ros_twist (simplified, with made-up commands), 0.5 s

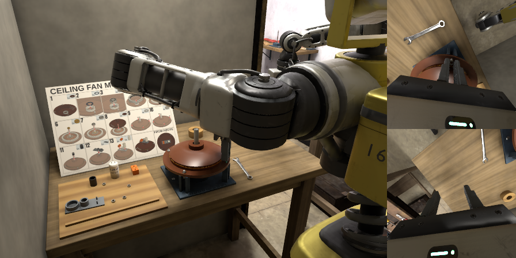R 419 -209 198, 0 0 -100, 38 93 0, 58. L 368 53 99, 0 0 -100, -65 76 1, 11. Base. Camera -254 493 542, 80 -42 -42, -47 -88 -1

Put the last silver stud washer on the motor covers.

right_twist: {linear: {x: 0.000, y: 0.000, z: 0.000}, angular: {x: 0.00, y: 0.00, z: 0.00}}
right_gripper: {position: 0.058}
left_twist: {linear: {x: 0.000, y: 0.000, z: -0.021}, angular: {x: 0.00, y: 0.00, z: 0.00}}
left_gripper: {position: 0.008}
cmd_vel: {linear: {x: 0.000, y: 0.000}, angular: {z: 0.000}}
